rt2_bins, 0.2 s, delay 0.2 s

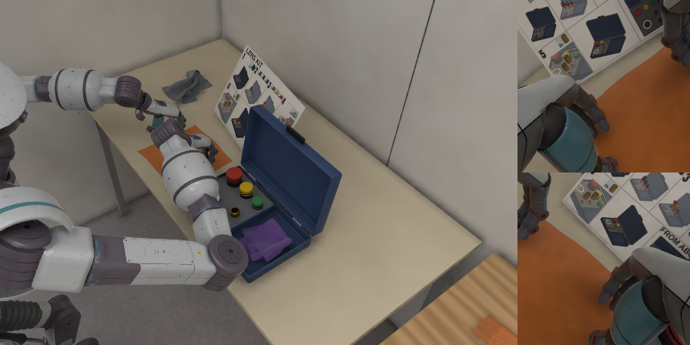R 704 93 39, 0 0 -100, 99 11 0, 40, tips 21 28 153, 30 88 154, 6 88 155. L 713 289 38, 0 0 -100, -99 17 0, 40, tips 22 -28 153, 30 -88 154, 6 -88 155. Base. Camera 63 -968 1263, 46 53 -72, 77 -64 2

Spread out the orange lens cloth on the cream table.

0 128 127 125 128 128 128 170 128 128 128 128 128 128 128 128 128 129 128 125 128 128 128 169 128 128 128 128 128 128 128 128 128 128 128 128
